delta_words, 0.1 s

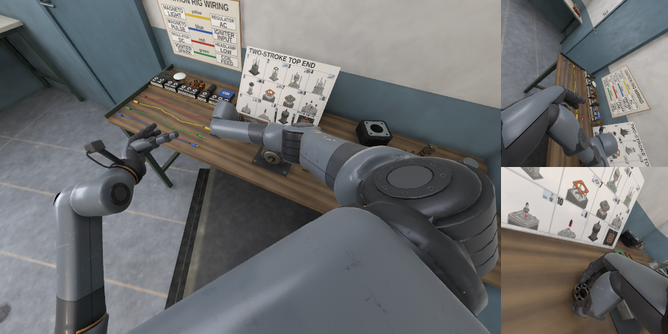R -1 661 601, 1 100 -1, 94 -1 34, 35, tips 17 20 124, 26 71 125, 6 72 125, -13 40 66. L -240 383 367, 63 10 77, 74 -40 -55, 96, tips 17 13 122, 29 -106 123, 6 -107 125, -18 -107 121. Base. Camera 678, 0 83 55, 100 0 0

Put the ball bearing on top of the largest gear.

R down 1 close 18t502524493i499489496m500488495r500500497 L right 0 B500500500
